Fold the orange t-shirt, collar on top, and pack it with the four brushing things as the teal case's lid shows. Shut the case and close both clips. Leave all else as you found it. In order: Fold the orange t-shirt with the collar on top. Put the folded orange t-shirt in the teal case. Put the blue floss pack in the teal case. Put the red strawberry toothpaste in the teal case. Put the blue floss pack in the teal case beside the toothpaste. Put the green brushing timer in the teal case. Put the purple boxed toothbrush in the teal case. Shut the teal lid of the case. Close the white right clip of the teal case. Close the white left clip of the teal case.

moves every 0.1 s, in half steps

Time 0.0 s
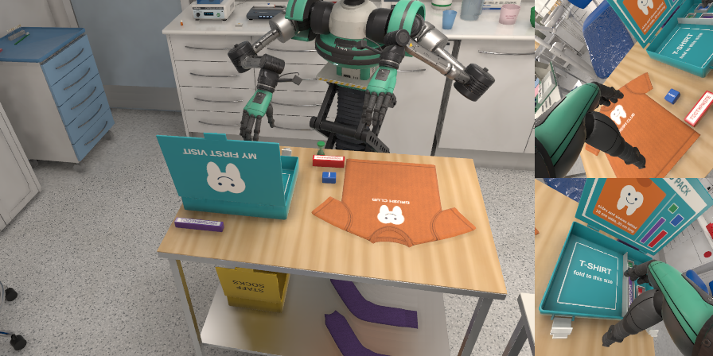C538 R487696560499600501447500415096t515488623i521606624m504606625r487607622l472604602e469670657 L574675551500600499552501585096t515512623i521394624m504394625r488393622l472396602e660671580

hold
R502492502498498502500t500503501i500498501m500499500r500499500l500499500
R505478507491496503500t500510503i500495502m500497501r500496500l500497502
R510462512485494506500t500501500i500499500m500499500
R513450518480494509500t500515503i500492502m500494500r500494500l500496502
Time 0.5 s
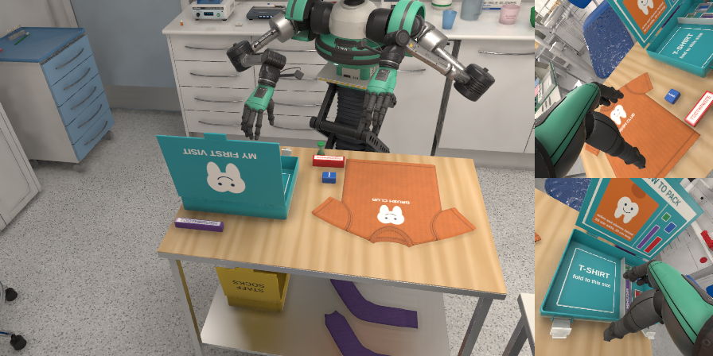C538 R488691561496600494450493414094t515493625i521601626m504604626r488603622l472602604e468670659 L574675551500600499552501585096t515512623i521394624m504394625r488393622l472396602e660671580

R517438521478492513500t500500499i500501500m500499500r500498500l500501500
R519432523474490512500t500501500i500500499m500496500r500497500l500498501
R519430521474488512500t500498499m500496500r500496500l500501500
R517436521476490512500t500501500i500501499r500495500l501495502
R513444518480492511500t500503500i500498499m500496500r500496500l500498501
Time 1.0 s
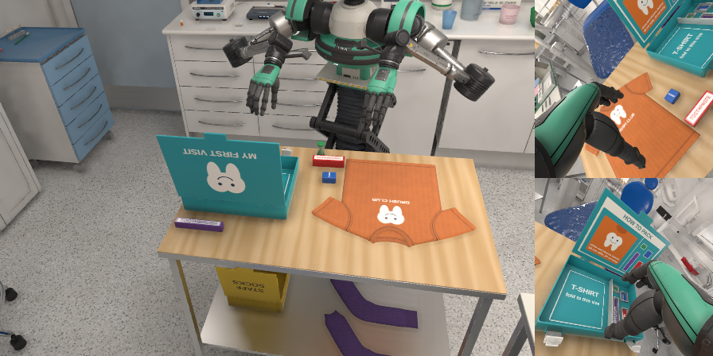C538 R492675566487595472459469414084t515498625i521595627m504598626r488596622l473597606e464669666 L574675551500600499552501585096t515512623i521394624m504394625r488393622l472396602e660671581

R512458514483494507500i500502499m500499500r500499500l500497501e487488518
R507474509489494504500t500514501i500501500m500496500
Rt500500499i500510498m500498500r500499500l499500500
Rt500498499i500504497l500502499
Rt500504500i500503499m500497500
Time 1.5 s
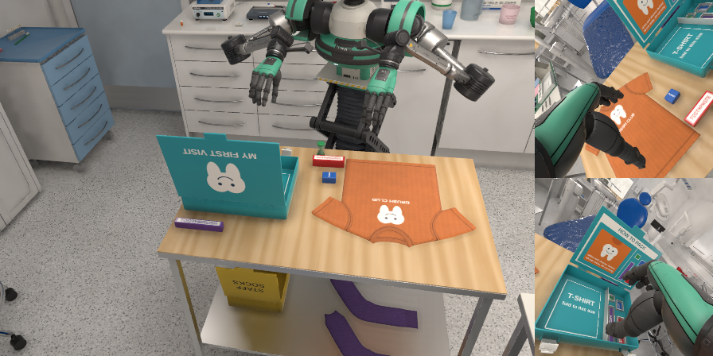C538 R493670567485593465463462415079t515502625i521598627m504595626r488595622l472593608e462667668 L574675551500600499552501585096t515512623i521394624m504394625r488393622l472396602e660671580

Rt501525499i500490502m500492500
Rt500498500i500500499m500500499 B500501501
Rt500490499m500503500 B501507509
B503519522
Rt500496499i500503499m500501500 B506533537
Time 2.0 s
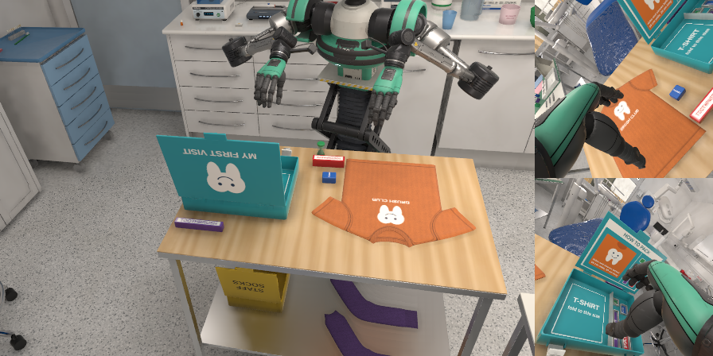C538 R500670562487593464466462414079t515501624i521596625m504594625r488595622l473593608e465667663 L581675549500600499549501587096t515512623i521394624m504394625r488393622l472396602e665671581

Rt500498500i500499500 B507545550
B508555562
Rt500498500 B508562571
Rm500501500 B508566575
B507567576
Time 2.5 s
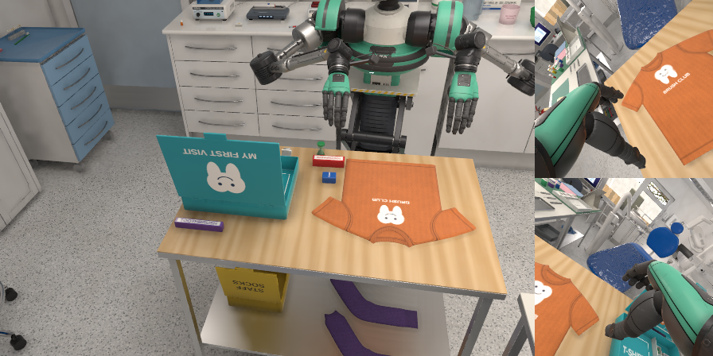C538 R546671531494593463484463409080t515500624i521595625m504594625r488595622l473593608e492667623 L629675535500600499530501595096t515512623i521394624m504394625r488393622l472396602e705671584

Rl499502499 B508565574
B508560568
B507552559
R495498503 B506541546
B504527532
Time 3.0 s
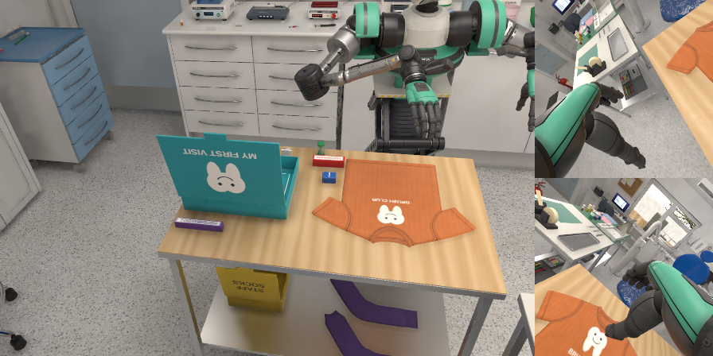C538 R606670510502593463506463407080t515499624i521595625m504595625r488595622l473592608e529667588 L685676532499600499508501600096t515512623i521394624m504394625r488393622l472396602e745671597

B502514516
hold
hold
hold
hold
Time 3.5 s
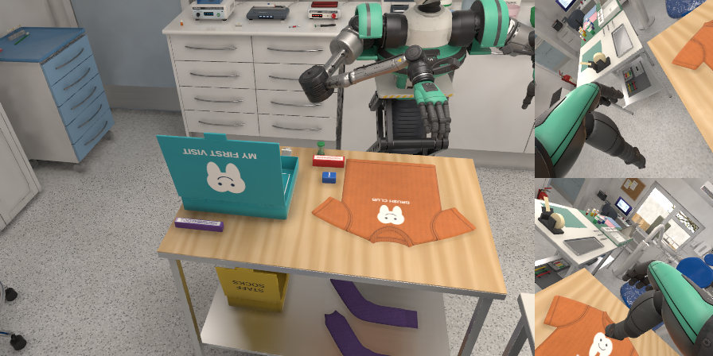C538 R609670510503593463507463408080t515499624i521595625m504595625r488595622l473592608e534667584 L688675533500600499506501600096t515512623i521394624m504394625r488393622l472396602e750671600

L504500501
hold
hold
hold
hold
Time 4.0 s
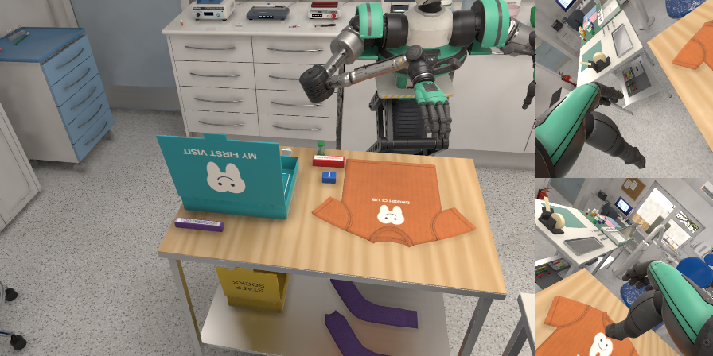C538 R609670510503593463507463408080t515499624i521595625m504595625r488595622l473592608e534667584 L688675533500600499506501600096t515512623i521394624m504394625r488393622l472396602e750671600

hold
R500502500 L500502500
R500514500e509534497 L500512500e500514498
R498530498e517566493 L500530500e499532494
R500550498502500500500e522594489 L500548498502500500500e502550490
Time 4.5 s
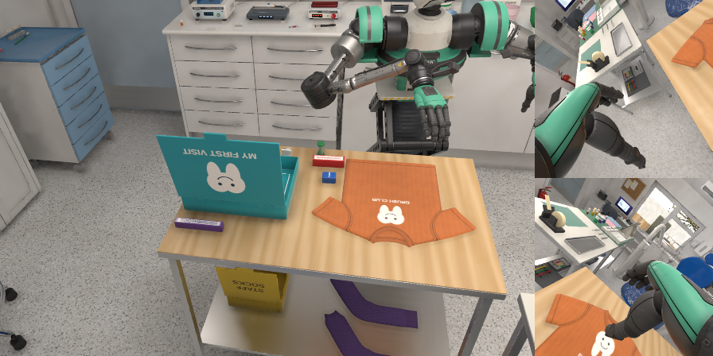C538 R609674510503593463507463407080t515499624i521595625m504595625r488595622l473592608e535673584 L688679533500600499506501600096t515512623i521394624m504394625r488393622l472396602e750674600

R501558496502500500500e522598489 L501556496e501556492
R500564498e519596493 L501560496e503556496
R500554500e515584492 L500554500e505550495
R500546502e514576488 L500544502500500500500e503548490
R500544500e514574486 L500544502e504548488
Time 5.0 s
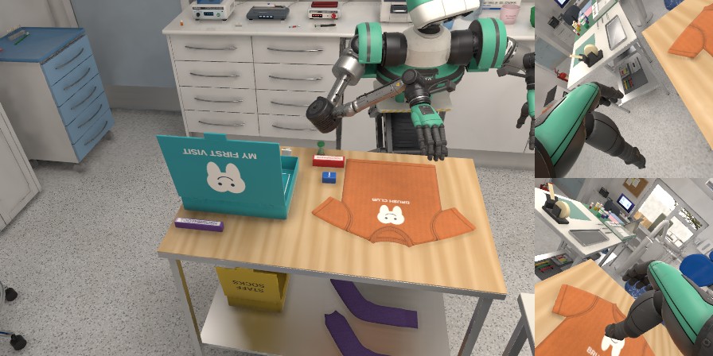C538 R609689509503593463507463407080t515499624i521595625m504595625r488595622l473592608e539695582 L688693533500600500506500600096t515512623i521394624m504394625r488393622l472396602e751687598

R500544500e515574484 L500544500e502550488
R500544500e517574484 L500544500e504550488
R500542502e519574483 L500542500e504548488
R500540502e523576481 L502540502e504546488
R492500499 L492510497e498504502
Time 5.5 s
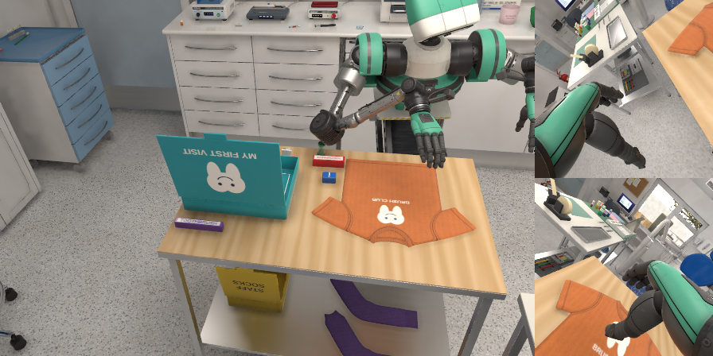C538 R609694509503593463507463407080t515499624i521595625m504595625r488595622l473592608e542707579 L688695534499600496506504600096t515512623i521394624m504394625r488393622l472396602e752694597

R492502499500500500500 Le496512499
R498504498
hold
hold
R496500499
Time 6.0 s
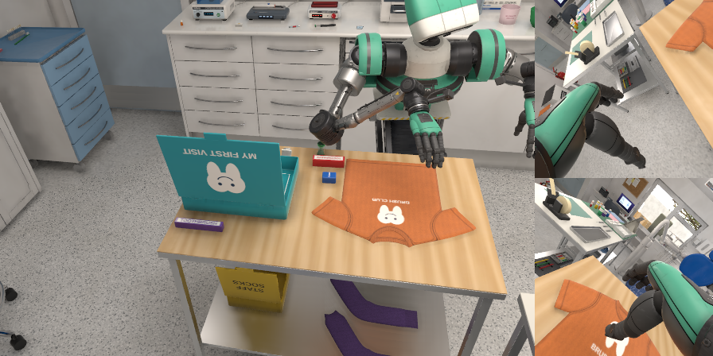C538 R609694509503593463507462408080t515499624i521595625m504595625r488595622l473592608e541707579 L688699533500600500506500600096t515512623i521394624m504394625r488393622l472396602e751695596

Re490488498 L496500497
Re484480498
hold
hold
hold
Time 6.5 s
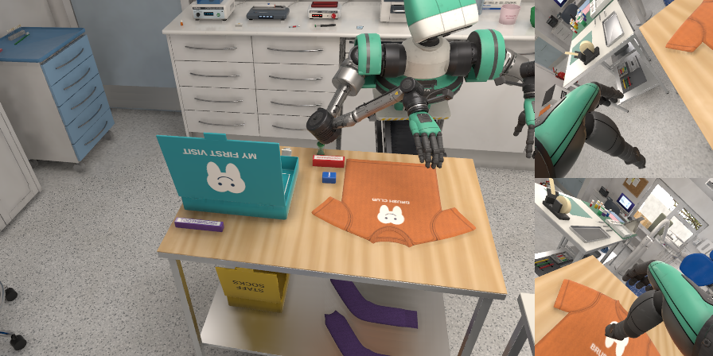C538 R609694509503593463507463407080t515499624i521595625m504595625r488595622l473592608e539704579 L688699533500600500506500600096t515512623i521394624m504394625r488393622l472396602e751695596

hold
hold
R500500500e492490499
Re474464496
R500498500e460440496
R500498500e458428498
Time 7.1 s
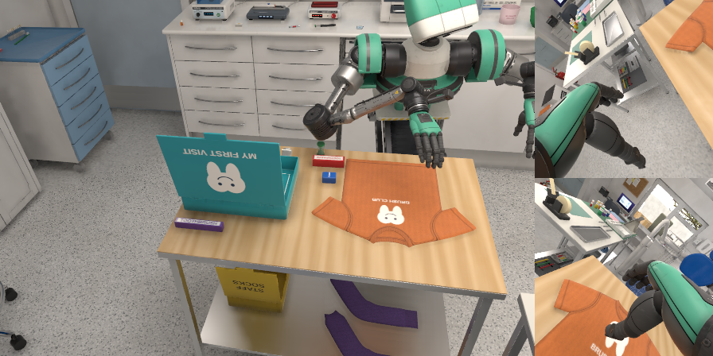C538 R609694509503593463507463407080t515499624i521595625m504595625r488595622l473592608e535698578 L688699533500600500506500600096t515512623i521394624m504394625r488393622l472396602e751695596

Re462428500
Re467428501
Re471428504
R500498500e475430504
Re481430505
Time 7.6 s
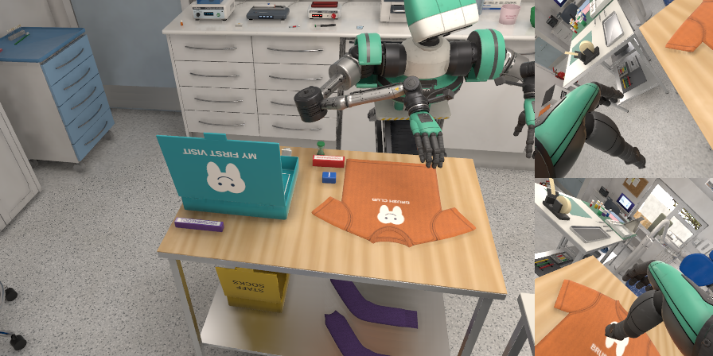C538 R609694509503593463507463407080t515499624i521595625m504595625r488595622l473592608e528680578 L688699533500600500506500600096t515512623i521394624m504394625r488393622l472396602e751695596

Re487444504
hold
R500500502
hold
hold
R502500500500498500500t500501500m500499500l499503499 L498500502m500501500r500501500
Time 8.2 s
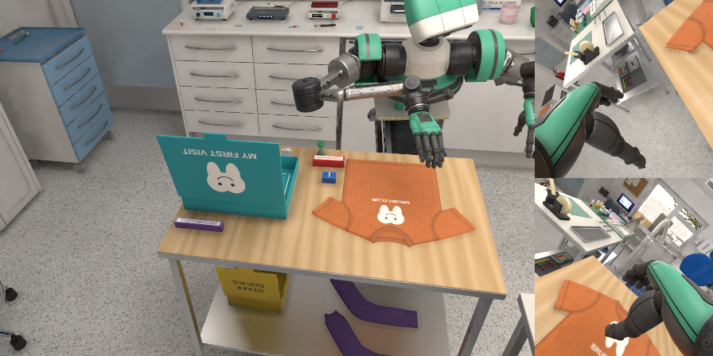C538 R608694509503593463507463407080t515499624i521595625m504595625r488595622l473592608e526673579 L688699533500600500506500600096t515512623i521394624m504394625r488393622l472396602e751695596

R503502494500494500500t500503500i500499500r500499500 L492502499t500496501i500502501r500502500l500501501
R504504488502488502500t500511501i500495501m500497500r500496500l499500500 L482504497500502500500t500487503i500507502m500504500r500506500l500504502
R507508483506482503500t500503500i500496500m500496500 L470508495500504500500t500496501i500504501m500505500r500504500l500503502
R511512479508476503500t500511500i500494500r500494500l500496501 L462510496500504500500t500496500i500506500m500505500r500505500l500504502
R514516474508470503500t500499499i500501499r500498500 L456514495500504500500t500498499m500505500r500505500l500505503
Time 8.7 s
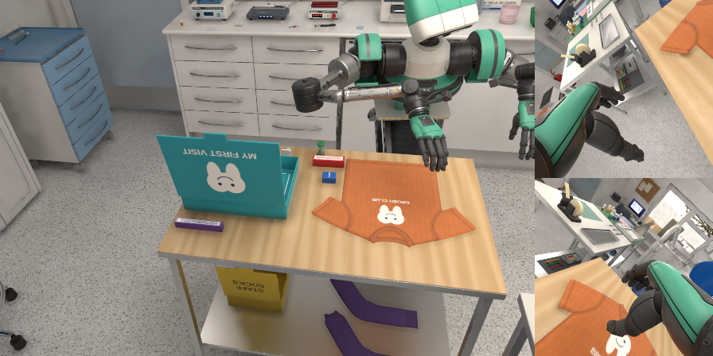C538 R610695506505594467518466408069t515507625i521590626m504591625r488590622l472592608e526674579 L682701532500600500508500600090t515505625i521400626m504399625r488399622l472399604e748697592

R514518472508468503500t500503500i500497500m500495500r500495500l500495501 L452514497500504500500t500494500i500506500m500507500r500507500l500503502
R514518472508468503500i500496500m500495500r500496500e503498496 L452516499500504500500t500496500i500505500m500510500l500506503
R514518474508468503500t500504500m500495500r500495500l500494501 L451516501500506500500t500494500i500508500m500507500r500507500l501508503
R514518474508468503500t500504500i500496500m500495500r500495500 L451516503t500491500i500510500m500505500l501509503
R514520474508468503500i500496500m500495500r500495500l500495500 L451516503498504500500t500494500i500506500m500507500r500507500e478504474
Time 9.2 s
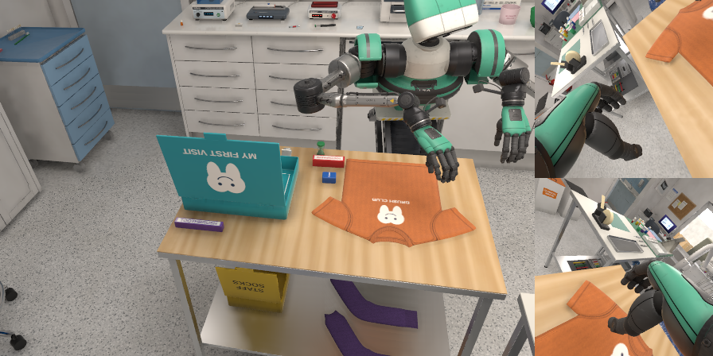C538 R614700500510597476545474414059t515511624i521585626m504584625r488584622l472584610e527674578 L671705532500600501512499599071t515496625i521411625m504409625r488409622l473410609e740702583

R514520474508468503500t500504500i500495500m500495500r500495500l500496500 L451518505498504500500t500491500i500505500m500511500r500510500l500506500e479502477
R514520476508468503500i500495500m500495500r500495500l500497500 L452518507500506500500t500495500i500507500m500512500r500512500l500507500
R516522476508468503500t500504500i500495500m500495500r500495500l500496500 L452518509500506502500t500490500i500511500m500511500r500512500l500510500
R516522476508468503500t500504500i501495500m500495500r500496500 L452518509500506502500t500492500i500505500m500505500r500505500l500505500
R516522476505466505500t500504500i501495500 L452520509t500497500i500505500m500503500r500504500l500504500
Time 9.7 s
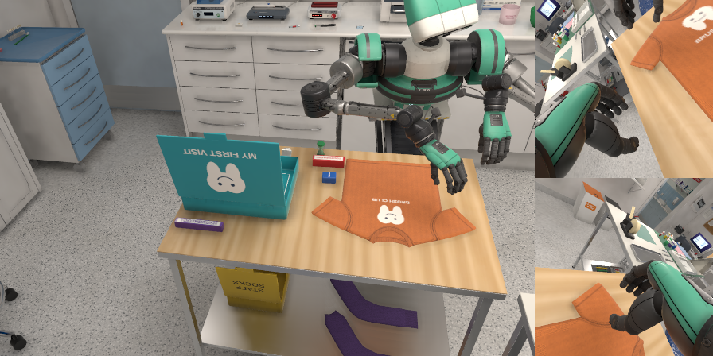C538 R618706494512598487567482428046t515516625i521578626m504576625r488576622l472578609e533675573 L658710533500600500516500599045t515484625i521423625m504424625r488423622l473422609e734704578

R515524478503466507500t500510498i500495499m500497499 L452520511500504500500t500497500
R515526478503468507500t502522495i499488498m500494499 L453520515500504500500t500493499i500506500m500503500
R517526480503468507500t500503500i500498500m500499500 L453520517500504500500t501481496i500510498m500506499
R517526480503468507500t500493502i500503501m500501501 L453522517500504500500t500497500i500502500m500501500
R517528480501468508500 L453522519500504500500t500505501i500497500m500498500
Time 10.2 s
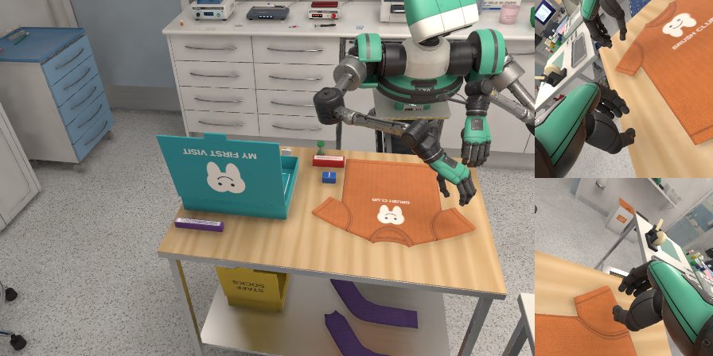C538 R622712489509599494586489450031t516526624i521571625m504573625r488575622l472577609e544678566 L647715537500600500519500598025t516471623i521431624m504429625r488425622l473423609e725708573

R515530480501468508500 L452522521500504500500t499510502i500494501
R517530480503468509500 L452522523500504500500
R517530480503468509500 L452524525500504500500
R517532482503468509500 L454524525500504502500
R515530484501468506500 L456524526500504502500
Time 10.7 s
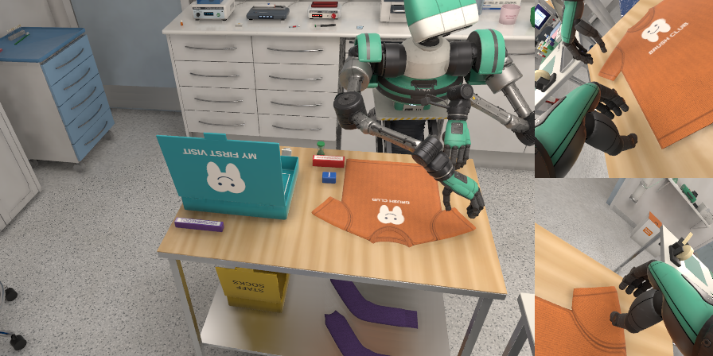C538 R625720484504600498597496476040t515519625i521574626m504574625r488575622l472577609e560680560 L635721542500600500523500597040t515480625i521426625m504425625r488425622l473423609e716712571

R514528486501472506500 L460522524500504500500
R512522488501478506500 L466518521500504500500
R509518491501484504500 L475512516
R507510497500490502500 L486506510
R502504500500496502500
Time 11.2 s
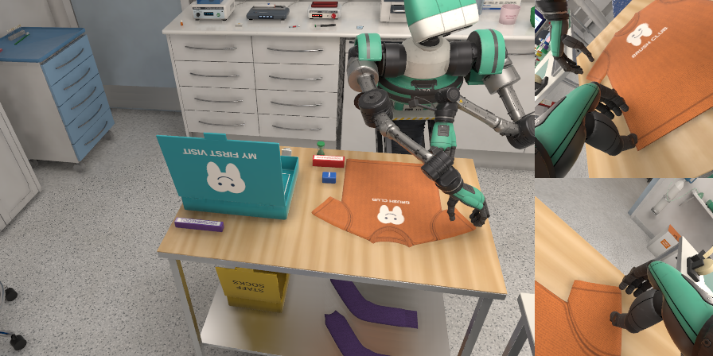C538 R628725481501600500600499494040t515519625i521574626m504574625r488575622l472577609e578677558 L627725547500600500525500597040t515480625i521426625m504425625r488425622l473423609e710715570

hold
hold
hold
R500508500 L502508500
R502516500 L504518501
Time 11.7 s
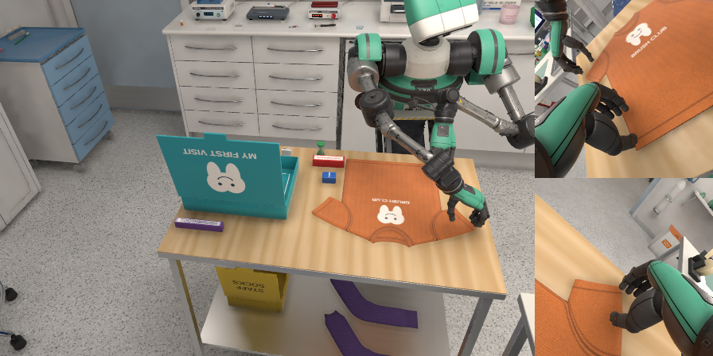C538 R628726481500600500600500494040t515519625i521574626m504574625r488575622l472577609e578677558 L627726547500600500525500597040t515480625i521426625m504425625r488425622l473423609e710715570

R502524500 L504524503e517502507
R502524500 L504522503
R500524500 L502522500
R500520500 L500522500
R500512500 L500514500
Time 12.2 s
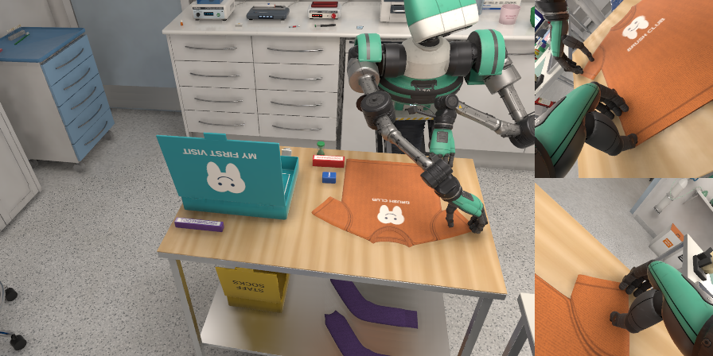C538 R628732481500600500600500494040t515519625i521574626m504574625r488575622l472577609e580680558 L628731547500600500525500597040t515481625i521426625m504426625r488425622l473423609e713716572

hold
hold
R498502500t500502500i500499500r500497500l500498500 L500506500t500498500i500502500m500502500r500502500l500502500
R496502499t500505500i500496500m500497500 L500506498t501488498i500505499r500506500l500506500
R494502499t500510498i500495499m500497499r500493500l500493500 L499506496t503473493i500513498m500506499
Rt502527492i500486497m500492498r500494500l500493500 L499506494t505460485i500520495m500510497
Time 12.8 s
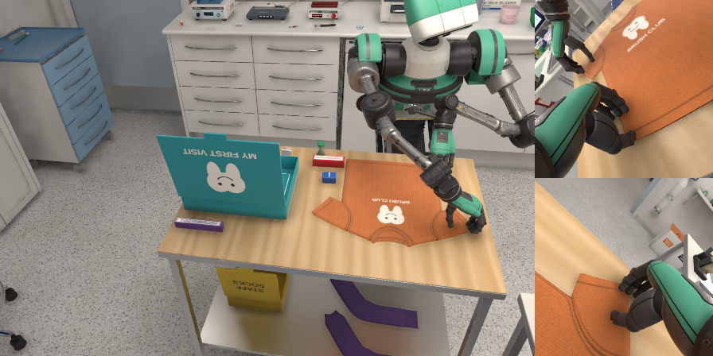C538 R627732481500600500600500494034t515523625i521571625m504572625r488572622l472575609e580680558 L628732546500600500525500597026t515470623i521430625m504428625r488430622l473428609e713716572

R496502499t504540483i499479493m500488496r500494500l501493500 Lt505464483i499521494m500512497r500503500l500503500
R496500501t504537482i499479493m500488496 L501504496t503477488i499517494m500511497r500505500l500505500
R494498501t503522489i500485495m500490498r500495500l500496500 L499502496t502485493m500507499r500506500l500506500
Rt503516492i500485495l500496500 Lt502485493i500517494m500506499r500506500l500506500
R496500499t503516491i500483494m500495499r500495500l500495500 L499502496i500518494m500506499r500505500l500505500
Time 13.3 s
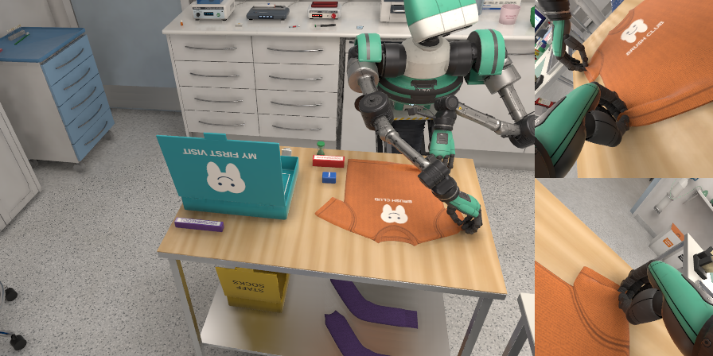C538 R626732481500600500600500494000t517551616i521561623m504559622r488564622l472567610e578680558 L627732545500600500525500597000t517449616i520437624m504438623r488436622l473434609e713716572

R496500499t502517491i499482494m500494499r500495500l500495500 L499502496t502484492i500519494m500507498
R494500499t502515493r500495500l500495500 L499504494t502483491i499521493m501508498r500503500l500503500
R494500499t502517491i498481493m501494499 L499504494t502481489i499522492m501508497l500503500
R494500501t503519489i498479492m501493498r500497500l500496500 Lt502479488i499523491m501508497r500503500
Rt503520488r500497500 L499504494l500502500
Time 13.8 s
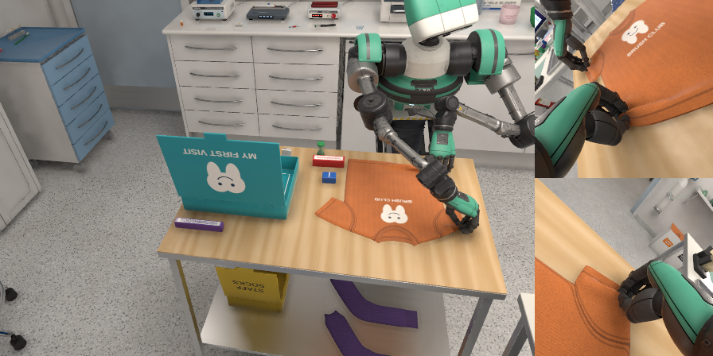C538 R625732481500600500600500494000t516551618i520561625m504557623r488557622l472559610e577680558 L627731544499600500525501597000t518449617i522438625m504442623r488441622l473440609e713716572

R494500499t504522487i500477491m500492497 Lt502478487i497524490m500508497r500502500l500502500
R494500499t504523486i501476490m500491496r500498500l500498500 L499504496t502478487r500502500l500502500
R494500499t505524485 L499504494i497525490m500507497
R496502499i503475489m501491496r500498500 Ll500501500
Rl500499500 L501504496i504527489r500501500l500501500
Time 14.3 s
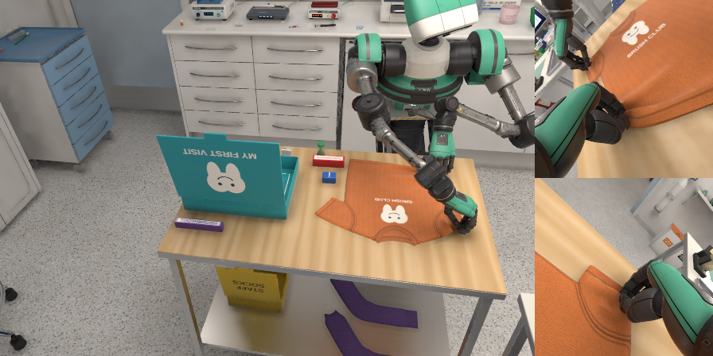C538 R624732481500600500600500494000t515551618i516561625m503557624r488554622l472556610e576681558 L627731543500600500525500597000t517448617i516436625m503444623r488444622l472442609e712716572

Rm502490496 Lt504478486m501507497
Rt505524485i502474489 Li502528489r500501500l500501500
Lt501478486m501505498r500501500l500501500
Lr500501500
Rt504525484l500499500 Li497529488r500501500l500501500
R498496500r500499500 L500502498t500477485m500504498
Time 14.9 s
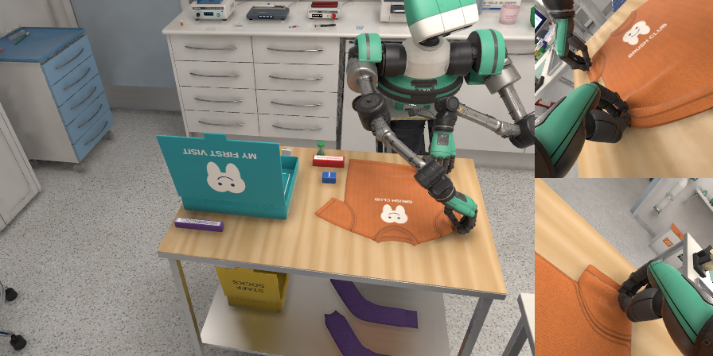C538 R624732481500600500600500494000t516551618i518561626m505556624r488553622l472555610e576681558 L627731543499600499525501597000t520447618i522436626m504448622r488446622l472444609e712716572

R494486499500502500500 L501492496502502498500r500501500l500501500
R490472497500504500500 L503480492
R488460496500506500500m500490495e478480499 L505466491500504500500
R484452496500508500500i501473488 L507458491
R483448495500508500500 L508454487500504500500
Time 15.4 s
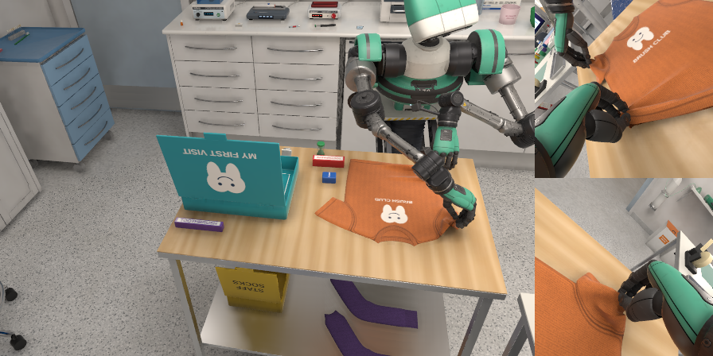C538 R621724480500600500599500489000t517551619i520561626m504556624r488552622l472554610e571678558 L628725541500600500527500596000t520447618i522436626m504449622r488447622l472445609e712714570

R481446495498510500500 L506454485500506500500
R481446495496512499500 L509456483498508500500
R477446494496516499500t503525484m501491496 L511456483496510499500
R479446495494518499500 L511456481496512499500t501477485
R479446495494518499500l501499500 L511456481496512499500
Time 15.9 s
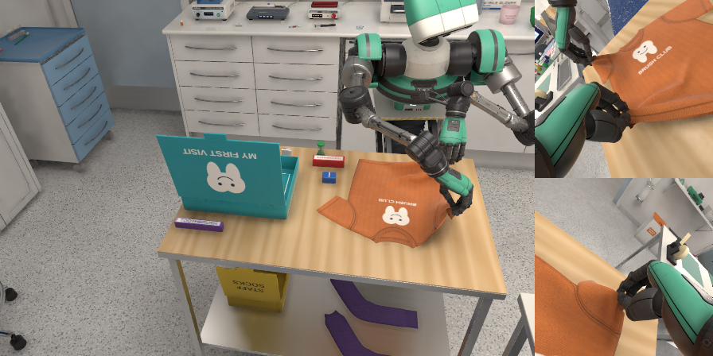C538 R616711479500600496597499477000t518552619i522561626m505555624r488552622l472554610e563674559 L630713536500600498535502594000t520447618i522436627m504449622r488447622l472445609e712709566

R477448494494518499500r500499500 L511458479496512501500m501505498e514474490
R477448494494518499500i498473488m500490495e464474509 L511458479496512501500r500501500l500501500
R477448494494518501500 L514458478496512501500t501477485i498530487
R475448494494518501500t503525483 L514458476496512499500
R475448494494518499500t503526483 L514460476496512499500
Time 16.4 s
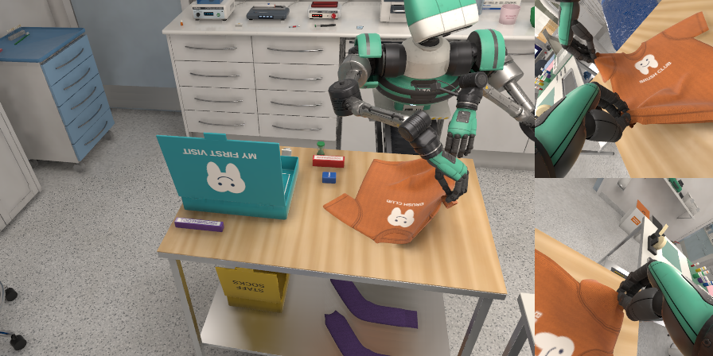C538 R610698477499600491593498462000t518552619i521561626m504554624r488551622l473553610e554668561 L633703531499600494545505589000t520447618i522435627m505449622r488448622l472446609e715703564

R475450492494516499500 L512462476496512501500
R477454494494516501500 L512466476496512501500
R479462495494514501500i498472487l500499500 L511472479496510501500
R483470495496512499500 L509478483498506500500i498531487
R490482498498506500500 L505484491498504500500
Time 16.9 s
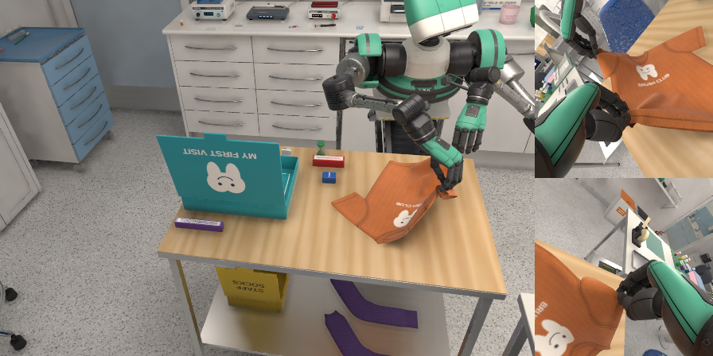C538 R605688475498599487587496452000t518552619i522561626m504554624r488551622l473553610e550664563 L636696525498600492551508585000t520447618i521435627m505449622r488448622l472446609e717700563

R496492499
Rr500499500 Lt501476484
R500498500 L500500500
hold
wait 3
R494490497496506499500 L503490494498504500500
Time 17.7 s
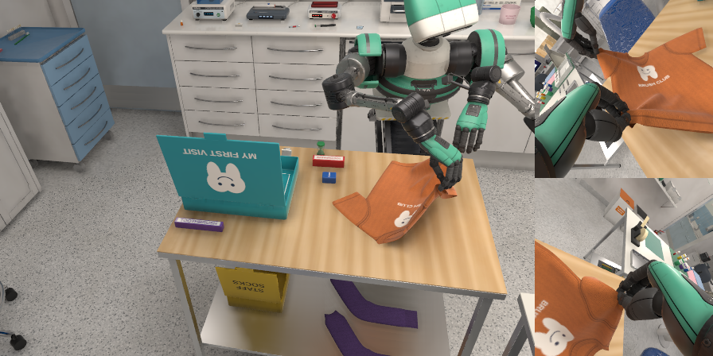C538 R604688475497599487587496451000t518552619i522561626m504554624r488550622l473553610e549664563 L636695525498600491552508585000t520447618i521435627m505449622r488448622l472446609e717699563

R486476496494510499500 L504478484494510499500
R477460492490516497500 L506464473490516498500
R473452490488518496500 L505454466486520498500
R468446487486522496500 L506448460484522498500
R466444487486524496500e475476516 L505446456484524498500
